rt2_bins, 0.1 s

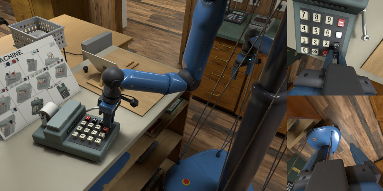R 210 -215 875, 0 0 -100, 0 -100 0, 94. L 135 584 922, 10 10 -99, 68 -73 0, 18. Base. Camera -570 818 1636, 69 -38 -62, -46 -89 3

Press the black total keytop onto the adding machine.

0 128 128 128 128 128 128 0 128 128 124 128 128 128 254 128 128 128
